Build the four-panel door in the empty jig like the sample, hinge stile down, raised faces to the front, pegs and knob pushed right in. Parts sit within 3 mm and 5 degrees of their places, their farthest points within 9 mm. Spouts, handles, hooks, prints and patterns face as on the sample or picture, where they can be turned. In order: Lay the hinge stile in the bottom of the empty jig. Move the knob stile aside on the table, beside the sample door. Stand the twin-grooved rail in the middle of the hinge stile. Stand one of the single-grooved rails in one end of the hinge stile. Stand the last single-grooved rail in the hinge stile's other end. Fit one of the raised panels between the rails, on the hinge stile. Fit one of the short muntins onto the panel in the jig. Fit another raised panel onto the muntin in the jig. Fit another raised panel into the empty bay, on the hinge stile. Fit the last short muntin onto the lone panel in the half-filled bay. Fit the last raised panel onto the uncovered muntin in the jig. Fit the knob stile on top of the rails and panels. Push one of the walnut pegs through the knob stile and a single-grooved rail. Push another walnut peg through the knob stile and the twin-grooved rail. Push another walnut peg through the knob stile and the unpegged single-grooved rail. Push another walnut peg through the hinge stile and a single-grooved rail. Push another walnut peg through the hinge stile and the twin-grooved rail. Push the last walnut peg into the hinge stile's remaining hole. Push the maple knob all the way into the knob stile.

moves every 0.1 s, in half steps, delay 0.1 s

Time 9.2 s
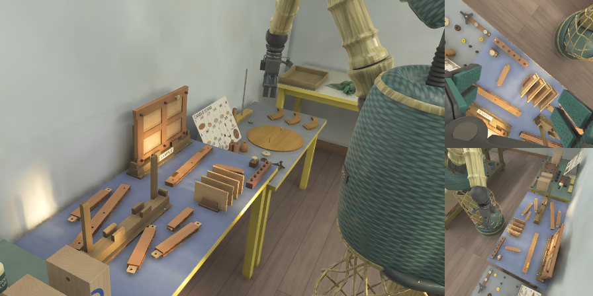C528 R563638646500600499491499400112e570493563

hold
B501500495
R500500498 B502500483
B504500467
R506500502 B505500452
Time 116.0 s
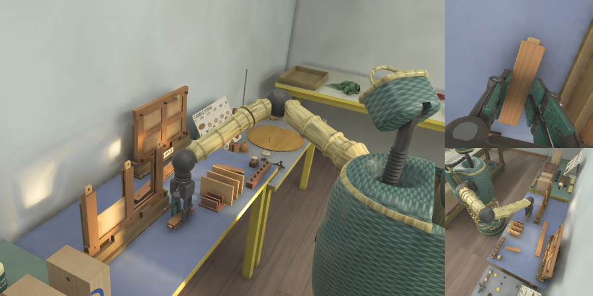C528 R481737563499600501412499548033e572643633

R487426479515500527500e512450493
R482426467518498531500e503444484
R478426461518498533500
R474430457518498533500
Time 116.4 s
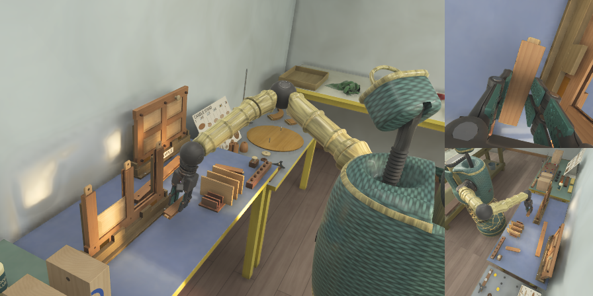C528 R478721558479597511414476545033e574634631

R474432455518498533500
R471434453518498533500
R469434452520498533500
R469436452520498533500e474458455
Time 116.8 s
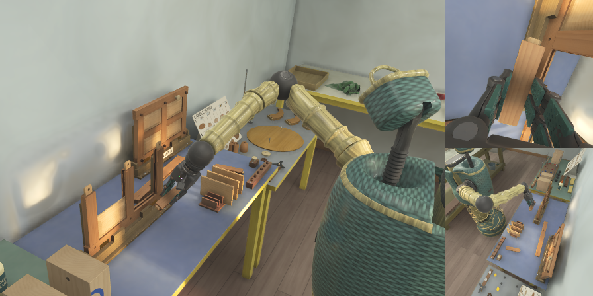C528 R472707548456586523423450539033e572621624

R467438452518498533500e471464451
R465440452518498533500e469464448
R465438452520500533500e469464444
R463440450520500533500
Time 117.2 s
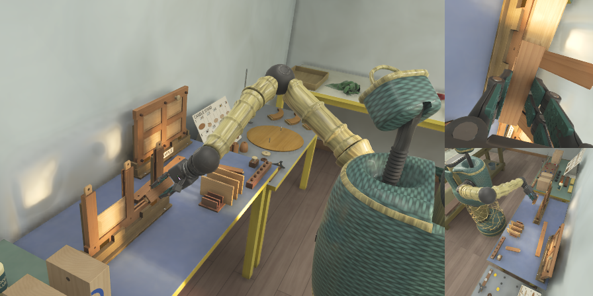C528 R465693538436569534438428530033e566612613

R463442448520498533500
R461442450520498533500
R459442452520500533500
R455444452520500533500
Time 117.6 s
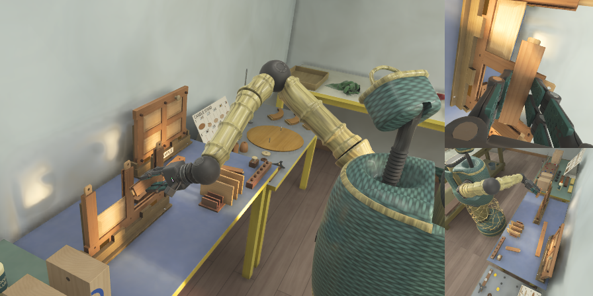C528 R456680527421545542458411517033e558605599

R451446455520498533500
R448450457520498533500e464494434
R442456463518500533500
R435472479518500531500
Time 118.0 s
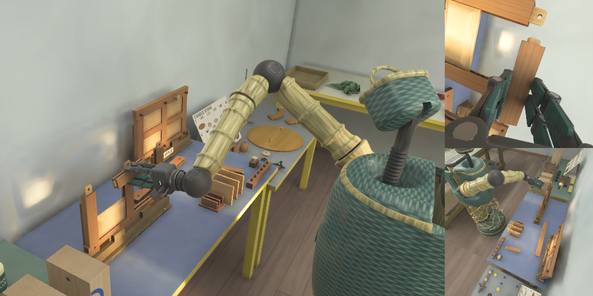C528 R445669517413519546481402504033e551601584

R434486496517498527500
R446502509511498515500
R463512516
R479512513500500500500
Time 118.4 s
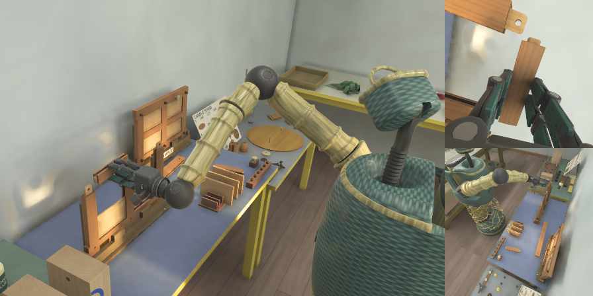C528 R432667516411500547497400494033e544604574

R490506509
R496502504
hold
hold
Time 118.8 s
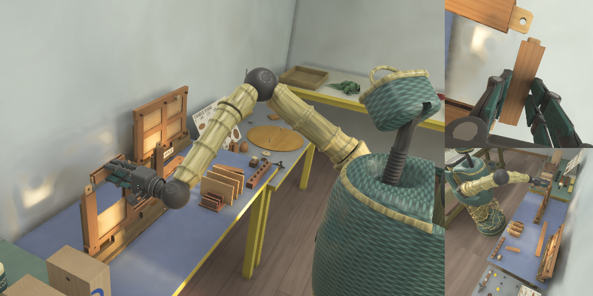C528 R430668518411500546497400494033e543606574

hold
R500504500
R500510500
R500518498
R500522498
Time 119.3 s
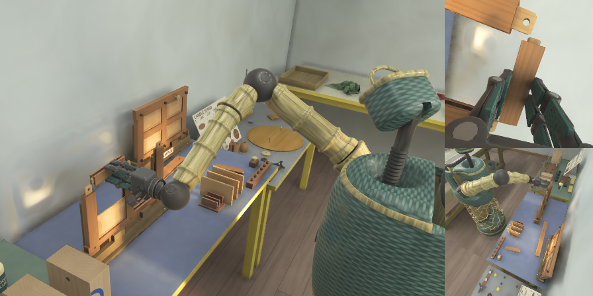C528 R430670518411500547496400494033e543607574

R500520500
R500514500498500500500
hold
R502506500
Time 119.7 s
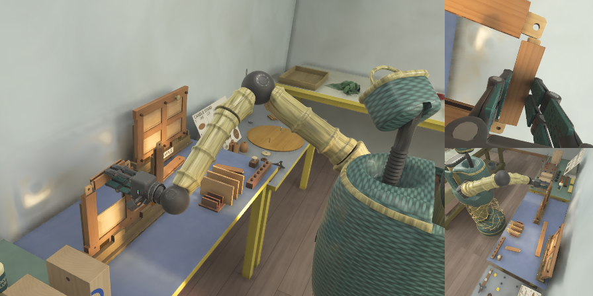C528 R430673518411500546497400495033e541609573

R500504500
hold
hold
R500506500
R500510500
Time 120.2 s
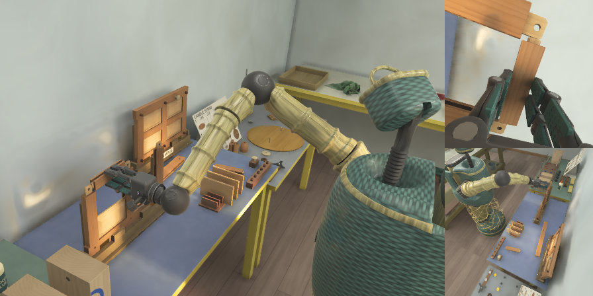C528 R430673518411500547497400495033e541609573

R500512500
R500514500
R500514500
R500514500496500500500
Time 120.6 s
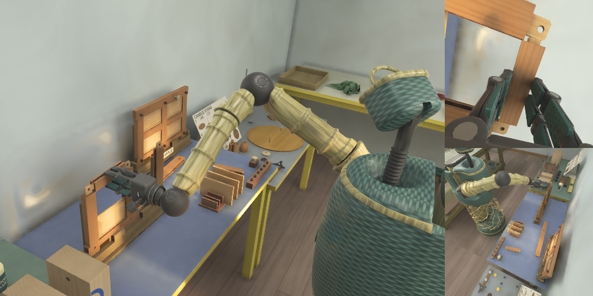C528 R430675518411500546497400495033e540610573

R500516500494500500500
R502518500494500500500
R502522502492500500500
R496500500500500498500
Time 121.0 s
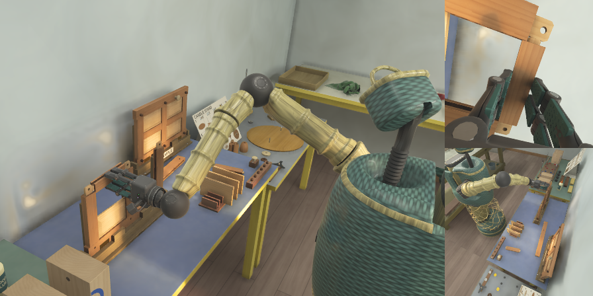C528 R430676518411499546499400495033e540611573

R496500500
hold
hold
hold
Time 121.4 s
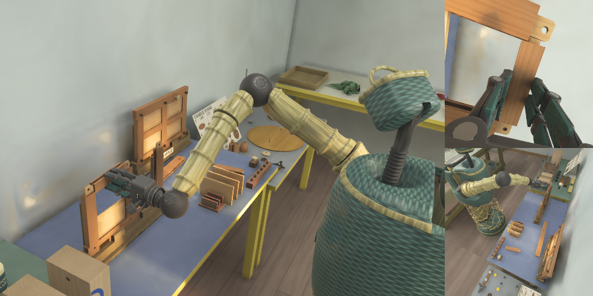C528 R429676518411499547498400495033e540611573

hold
R500494500
R500490502498500498500
R502484502
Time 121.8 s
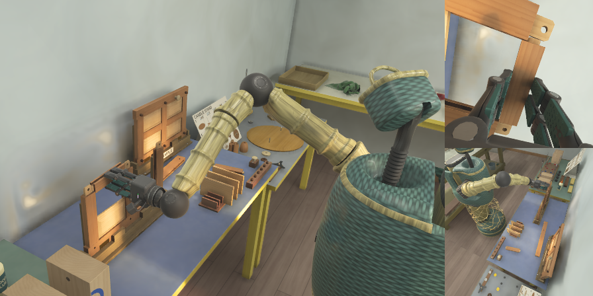C528 R430676518412500547497400495033e540611573

R502482500500500500500
R502490498
hold
hold
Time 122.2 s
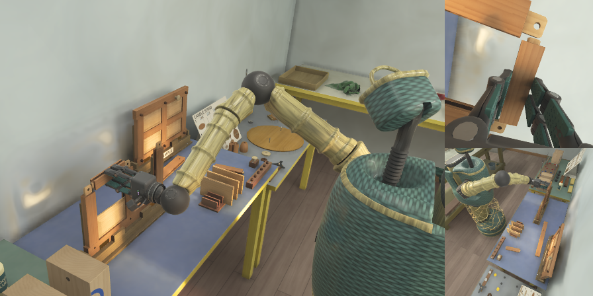C528 R430673518412501547497400496033e541609574

hold
hold
R498502500502498498500
R498502500502496498500
R498504500
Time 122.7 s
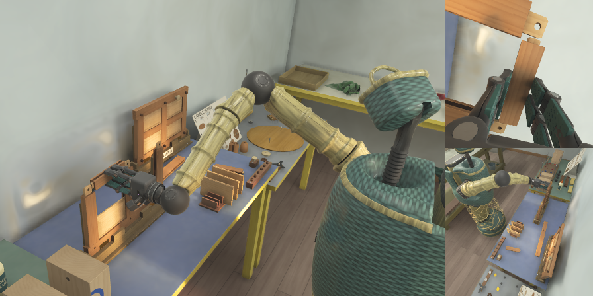C528 R430674518411501546496400495033e541609574

R500506500
R500508500
R500508502
R502510502498500500500
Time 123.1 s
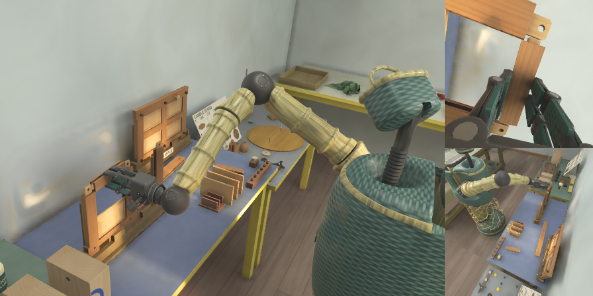C528 R429675518411501545496400495033e541610574

R502510500496500500500
R500510500496500502500
R500512500496500502500
R500514500496500502500
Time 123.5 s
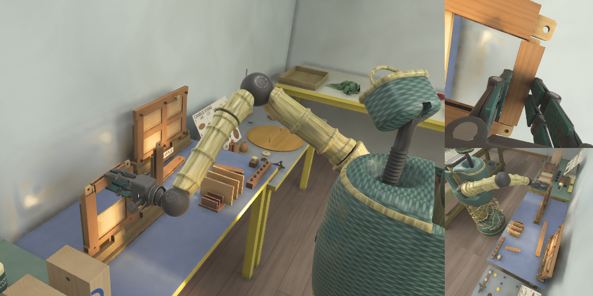C528 R430677518411501545497400497033e540611575

R500516500494500502500
hold
hold
hold
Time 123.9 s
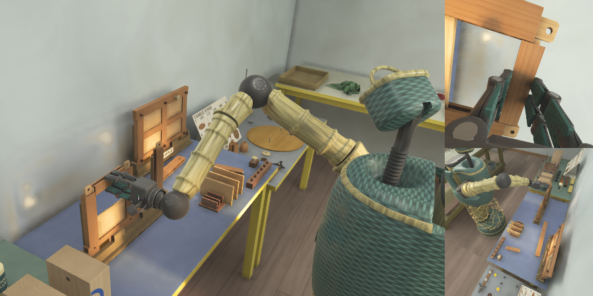C528 R429679518411501545499400500033e539613575

R500508502
R500516502
R500536502
R500558502
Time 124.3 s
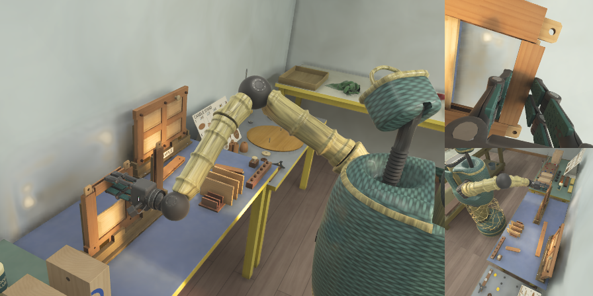C528 R430680518411500545499400499033e539614575

R500574502
R500580500498502498500
R502570500
R502554500
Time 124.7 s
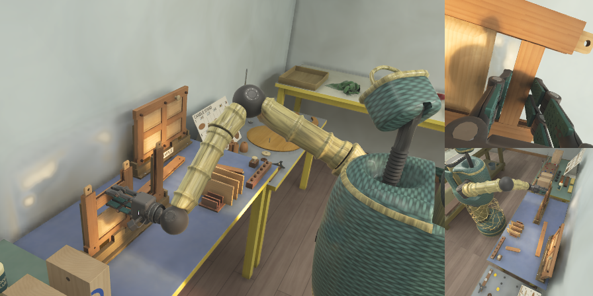C528 R429694518411500545499400499033e535622573

R502540502
R502530502
R500520502
R500514502
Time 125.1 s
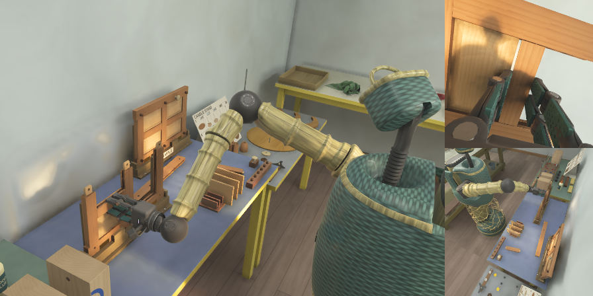C528 R430701518411500545499400499033e532627572

hold
hold
hold
R500502502500500498510
R500500500500500498507
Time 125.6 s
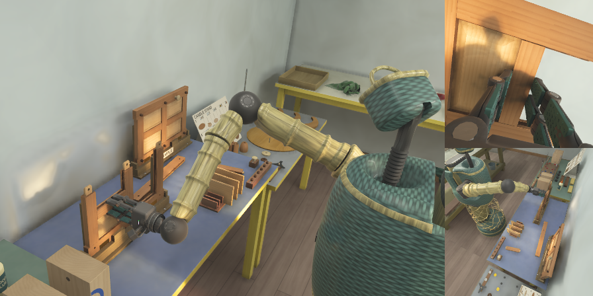C528 R429702518411501545499400499033e532628572

R500496500
R500494498500500500500
hold
hold
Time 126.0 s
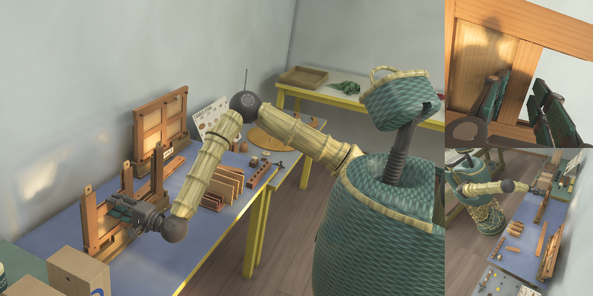C528 R429701518411501545498400499040e532627572

hold
hold
hold
R504500498
R512500495
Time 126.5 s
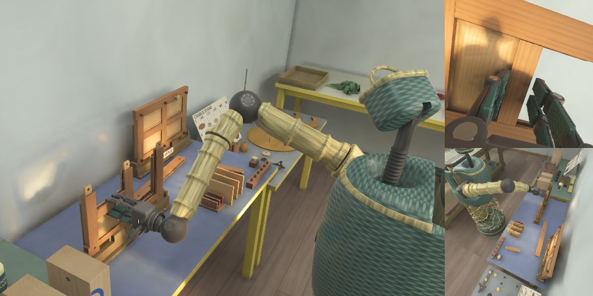C528 R429701518411501545498400499040e532627572

R526498491496500500500
R541498488490500499500
R556498497480502493500
R567498510469502490500
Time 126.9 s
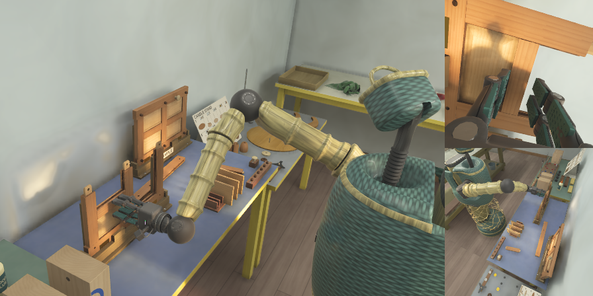C528 R436701516411505545497400505040e533626574

R568496528465504490500
R564496539463506488500
R559498545463506488500
R557498549463506488491
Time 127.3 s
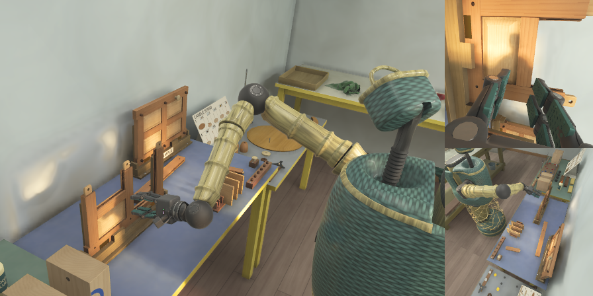C528 R451700522414524544489405531040e541625590

R557498553463508488500
R555498555465510488500
R551498555465512488500
R551498557465514486500e566522581
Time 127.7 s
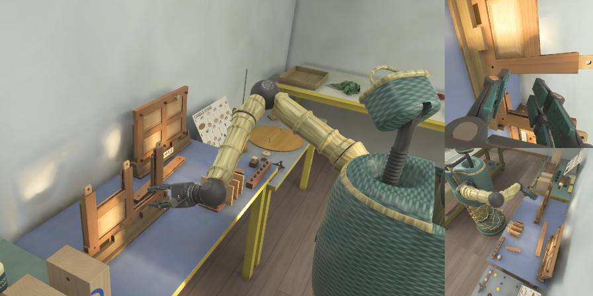C528 R463700534419543540484418555040e553627609

R551498557467514486500
R549500557467516486500
R549500557467516486500
R547500560469518486500
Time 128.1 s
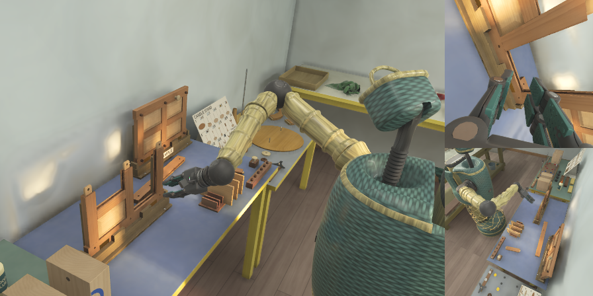C528 R474700546429561535484437576031e568631626

R547500560469518484500
R547502560471520484500e571522552
R547502558471520484500
R545504560473522483500
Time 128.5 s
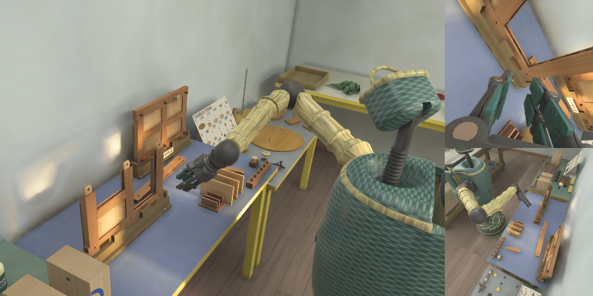C528 R485700559441576529489457590031e584635638

R545502560473522483500
R545502560475522481500
R545504560475524481500
R543506560477524481500e562520529
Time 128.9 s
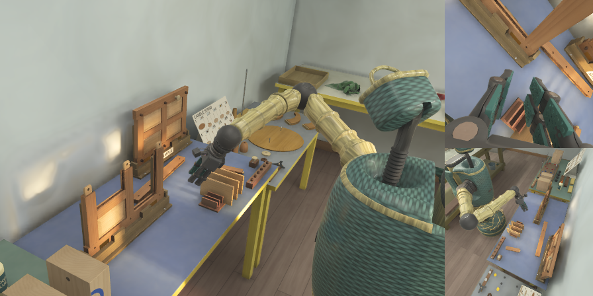C528 R495700572456587521501477597031e600639647

R543508560479524481500e557524525
R543510562479526479500e553520521
R543514560481526479500e551520519
R543516560481526479500
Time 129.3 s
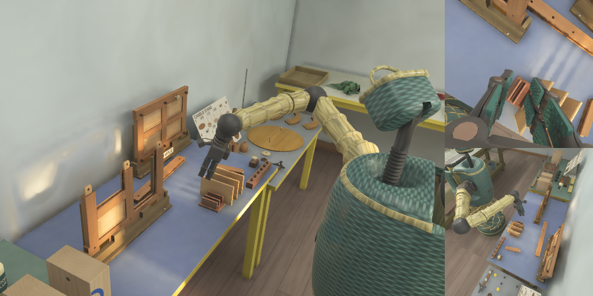C528 R505702586473595512517492598031e613643653

R543522558483526477500
R539526554485526477500
R530534544487524479500
R522538533489522481500
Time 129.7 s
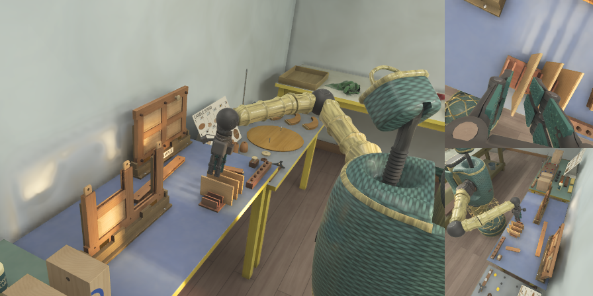C528 R513708598490599503536501593031e623647656

R513532519493516486500
R506520506498508492500
hold
hold
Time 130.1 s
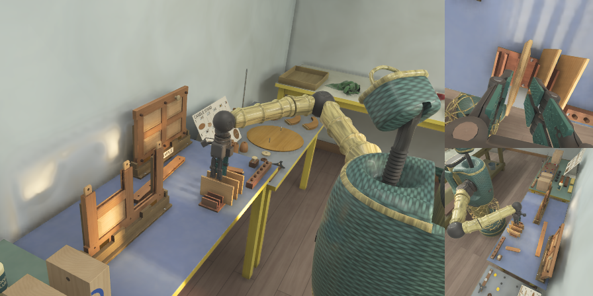C528 R516714602499600499545501589031e624650656

R500500500500500500500
R500500500
hold
R500506498
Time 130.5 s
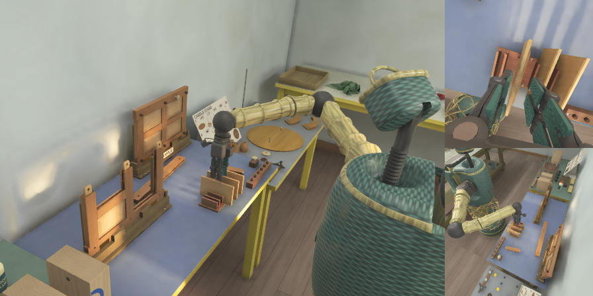C528 R516714602500600499545501589031e624650656

R500514498
R500526500
R500532500
R500534498e500522504
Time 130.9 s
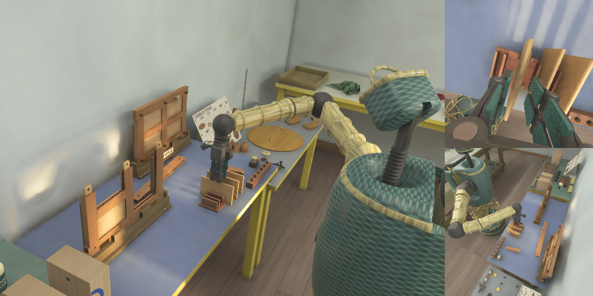C528 R516718602500600499545501589031e624651656

R500534498498502500500e498520502
R500532500e500514502
R500528500e500514502
R500520498e498506500
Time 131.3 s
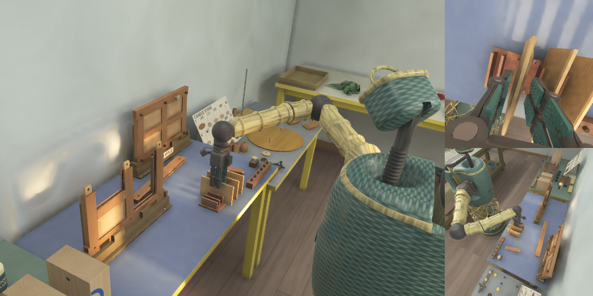C528 R516725602500600498546502589031e623654657

R500512498e500502500
Re500502500
hold
hold
hold
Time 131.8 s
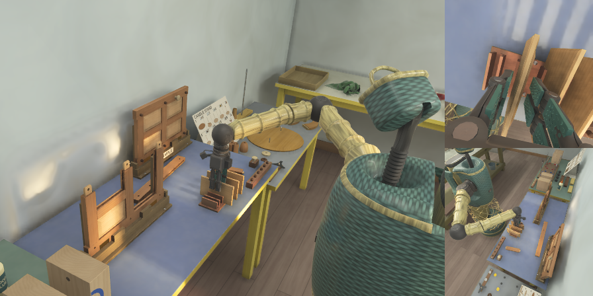C528 R516728602499600498546502589031e623656657

R500500500502500500469
hold
hold
hold
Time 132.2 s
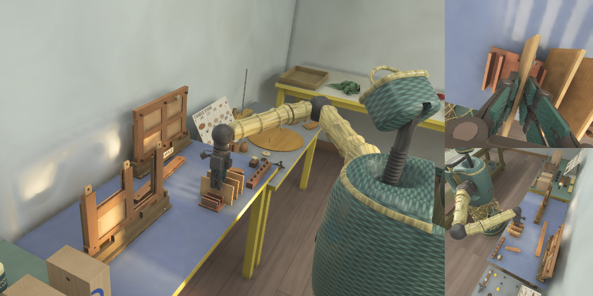C528 R516728602500600499546501589013e623656657

hold
hold
R500494500500500500500
R500488500
R500474498
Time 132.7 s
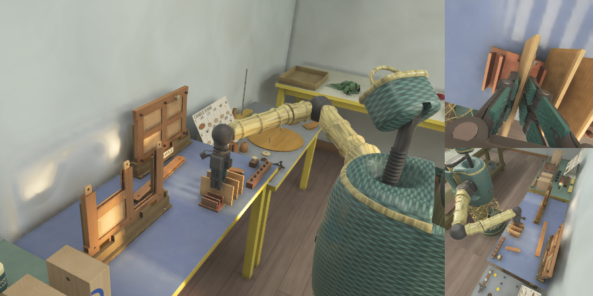C528 R516727602499600498546502589013e623656657

R500460498
R500450498
R498442496500502500500
R489428487500512500500e490474495
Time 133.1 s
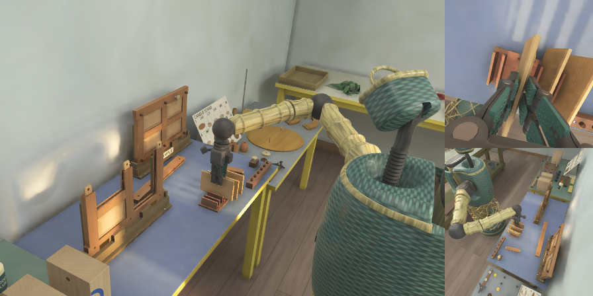C528 R516720602499600498546502589013e624652657

R481418473500522500500e473470489
R470420456500528498500
R459426442502530498500
R453430436502532500500
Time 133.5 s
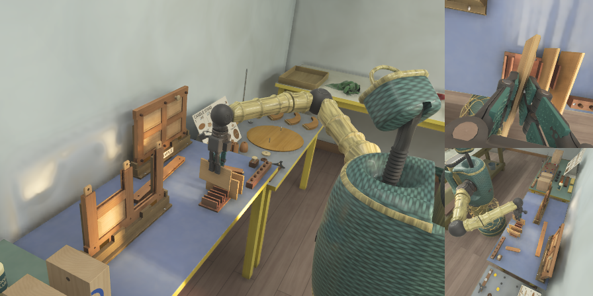C528 R512703596499600498558502581013e618645654

R450436433500532500500
R450440431500532500500e428460464
R446442429500532500500
R446446429500530500500
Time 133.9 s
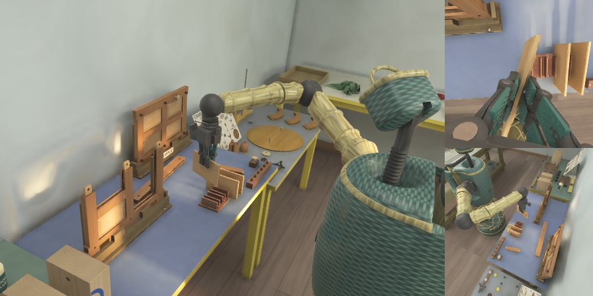C528 R502689582500600500576500565013e603635647

R446448429502530500500
R444448429502532500500e429460448
R442450429500532500500
R440452429500532500500
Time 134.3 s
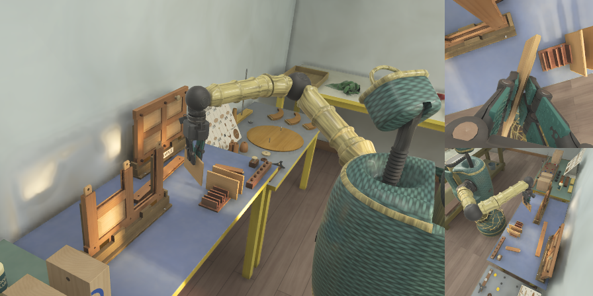C528 R490678567501600500589499545013e587625636

R442452427500532502500
R440454427502532502500e436466433
R438456429502530500500
R436458429500530500500
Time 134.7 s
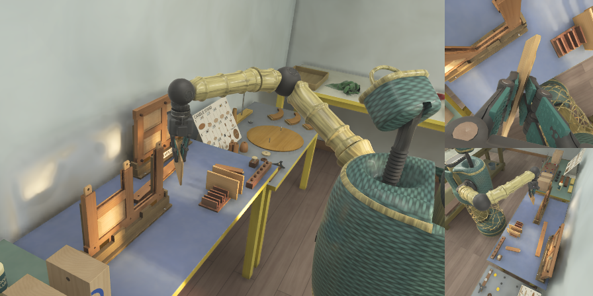C528 R476667551501600501598499522013e573616622

R436458429500532502500
R434458431502532502500
R432460434502532502500e443478415
R428464434502532502500e443486411
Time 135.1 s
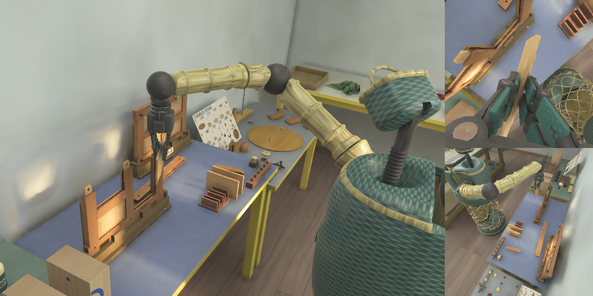C528 R462658536502600501600499498013e559609604

R426466436502532502500
R423468440502532502500
R417472448502532502500
R412484467500530502500
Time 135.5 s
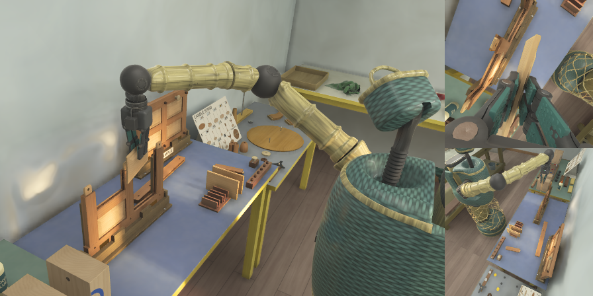C528 R446650522502600502596499473013e547607583

R413496487500526502500
R432508506502516502500
R455512514502506502500
R475508515
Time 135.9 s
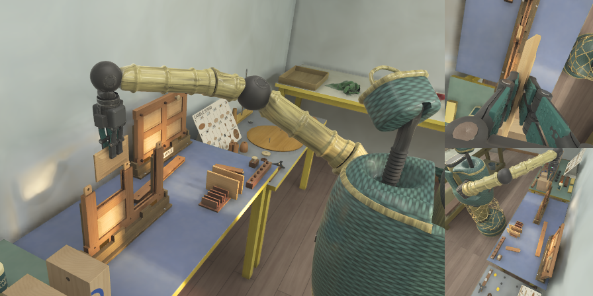C528 R428649517503600502590499456013e536611563

R489504513
R496502504
hold
R500500500
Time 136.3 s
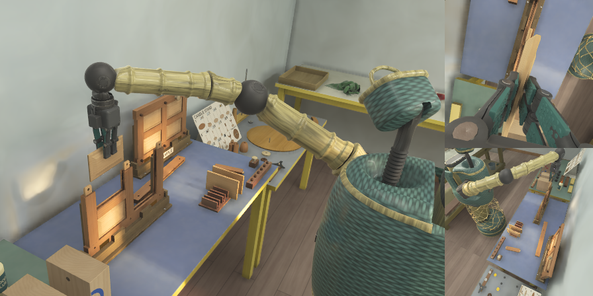C528 R424650519502600503589500455013e534613560

hold
hold
hold
R500506500
R500512500498500498500
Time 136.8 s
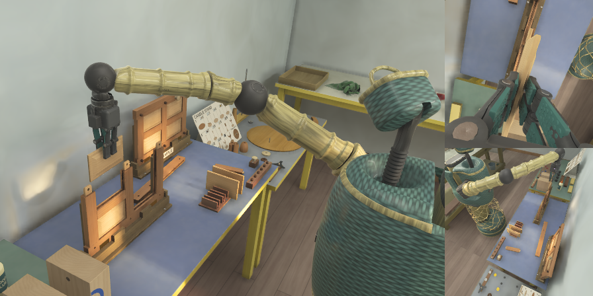C528 R424650519502600503590500455013e534613560

R500514500
R500512500500500498500
R502514500500500498500
R502518498
